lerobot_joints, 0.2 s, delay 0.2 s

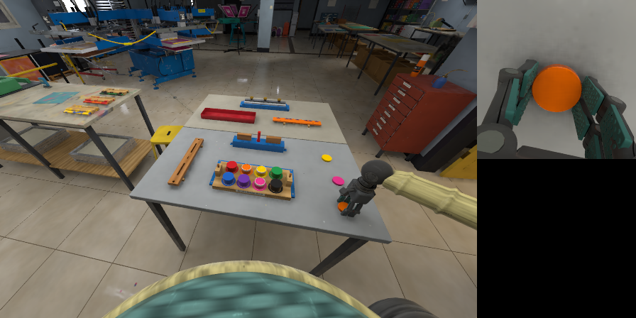R joints 131 96 35 126 79 81 -43, 484 -517 17, 0 1 -100, 97 -26 0, 54. Torso joints 687. Base. Head -4 43. Camera 132 -7 680, 72 -6 -69, -8 -100 0
{"j1.pos": 131.0, "j2.pos": 96.1, "j3.pos": 35.4, "j4.pos": 125.6, "j5.pos": 78.8, "j6.pos": 80.8, "j7.pos": -42.7, "grip.pos": 48, "t1.pos": 686.6, "forward.pos": 0.0, "left.pos": 0.0, "turn_left.pos": 0.0, "pan.pos": -4.4, "tilt.pos": 43.4}

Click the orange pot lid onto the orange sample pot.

{"j1.pos": 133.8, "j2.pos": 92.0, "j3.pos": 38.2, "j4.pos": 127.3, "j5.pos": 84.3, "j6.pos": 84.1, "j7.pos": -38.8, "grip.pos": 40, "t1.pos": 686.6, "forward.pos": 0.0, "left.pos": 0.0, "turn_left.pos": 0.0, "pan.pos": -4.4, "tilt.pos": 43.4}
